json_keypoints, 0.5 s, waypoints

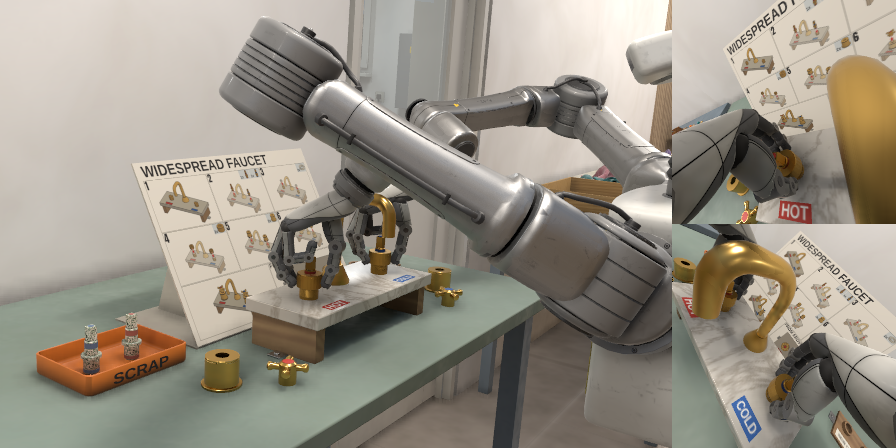R 557 -96 107, 0 -2 -100, 88 47 -1, 36, tips 14 24 135, 26 74 136, 7 78 135, -11 43 70. L 558 108 108, 0 -2 -100, -89 -46 1, 36, tips 14 -24 134, 25 -78 135, 7 -75 135, -11 -43 70. Base. Camera -112 996 428, 56 -80 -21, -81 -58 5
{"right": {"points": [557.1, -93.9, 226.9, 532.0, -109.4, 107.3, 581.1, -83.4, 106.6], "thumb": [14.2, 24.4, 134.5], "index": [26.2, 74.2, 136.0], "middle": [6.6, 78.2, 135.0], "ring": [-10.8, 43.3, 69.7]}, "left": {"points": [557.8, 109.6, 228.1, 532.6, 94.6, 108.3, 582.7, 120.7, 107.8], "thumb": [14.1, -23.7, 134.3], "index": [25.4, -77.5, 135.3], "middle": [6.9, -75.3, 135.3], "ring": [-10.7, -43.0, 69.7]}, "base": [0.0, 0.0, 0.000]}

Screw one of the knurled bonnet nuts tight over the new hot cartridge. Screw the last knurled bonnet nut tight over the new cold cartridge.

{"right": {"points": [557.9, -97.1, 227.5, 545.9, -111.1, 107.4, 571.0, -83.3, 107.5], "thumb": [16.2, 43.4, 130.3], "index": [24.1, 64.0, 133.6], "middle": [6.1, 69.7, 133.0], "ring": [-10.8, 43.3, 68.3]}, "left": {"points": [556.5, 108.0, 227.3, 539.1, 88.4, 107.2, 574.4, 127.7, 107.3], "thumb": [14.1, -23.7, 133.3], "index": [25.5, -75.2, 135.3], "middle": [6.9, -73.0, 135.0], "ring": [-10.7, -43.2, 70.9]}, "base": [0.0, -0.2, -0.001]}
